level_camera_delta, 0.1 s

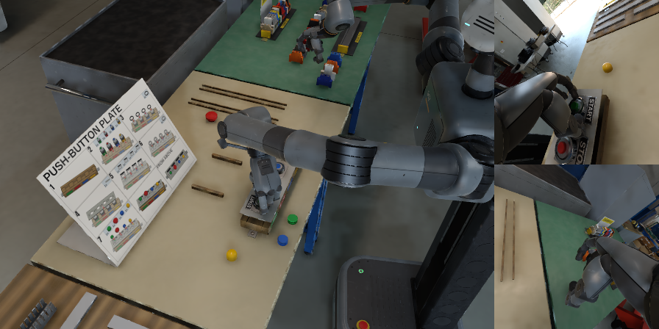R 214 839 1364, -1 100 1, -44 -1 90, 29, tips 17 15 108, 27 77 109, 6 44 75, -13 40 66. L 37 927 784, 1 100 -1, -33 1 94, 19, tips 16 -22 108, 26 -70 109, 6 -45 63, -14 -43 57. Base. Camera 991, 0 71 71, 100 0 0

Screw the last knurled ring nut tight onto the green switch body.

R501500500500500500499t499500500i499500500m500500500r500500500 L501499497499526501485t504476491i498523488m500500500r500500500 B500500500
